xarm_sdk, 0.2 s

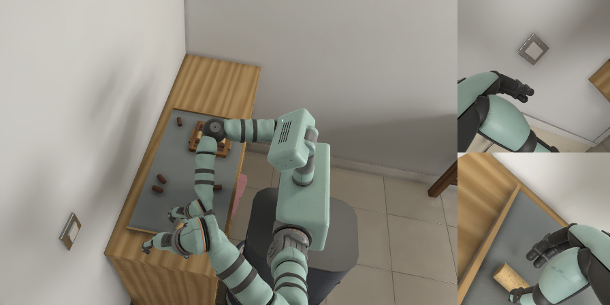R 464 80 52, 0 0 -100, 96 -26 0, 39, tips 12 13 105, 18 65 106, 4 65 105. L 404 355 454, 0 0 -100, -100 0 0, 81, tips 13 10 103, 18 -89 104, 3 -90 105. Base. Camera 242 696 1367, 6 -60 -80, -98 -18 7
right.set_servo_cartesian([464.1, 79.9, 51.7, 179.9, 0.0, 74.7])
right.set_gripper_position(409)
right.move_thumb(12.2, 13.5, 104.9)
right.move_index(17.9, 65.2, 105.6)
right.move_middle(3.6, 64.5, 105.2)
left.set_servo_cartesian([403.9, 354.8, 454.5, -180.0, 0.1, -90.1])
left.set_gripper_position(850)
left.move_thumb(12.7, 10.4, 103.3)
left.move_index(17.8, -89.1, 104.3)
left.move_middle(3.4, -89.5, 105.2)
base.move(0.0, 0.0, 0.0)

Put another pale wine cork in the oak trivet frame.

right.set_servo_cartesian([463.4, 80.0, 43.1, 179.9, 0.0, 74.7])
right.set_gripper_position(297)
right.move_thumb(12.2, 19.5, 104.9)
right.move_index(17.9, 59.2, 105.6)
right.move_middle(3.6, 59.5, 105.2)
left.set_servo_cartesian([403.9, 354.9, 454.4, -179.9, 0.2, -90.1])
